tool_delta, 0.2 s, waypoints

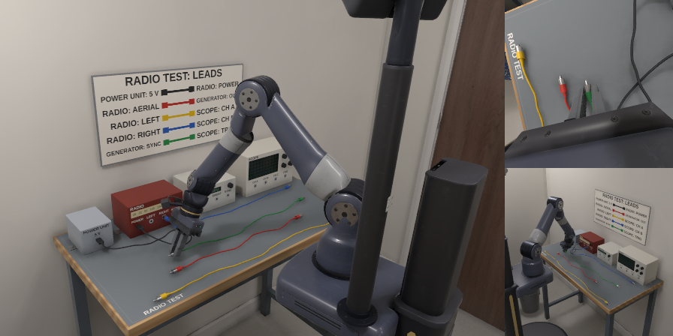R -208 710 1062, -33 90 -28, -66 -1 75, 13. Base. Camera 744, 1 37 93, 100 -4 0

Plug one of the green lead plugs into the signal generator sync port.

R504520457494500514494
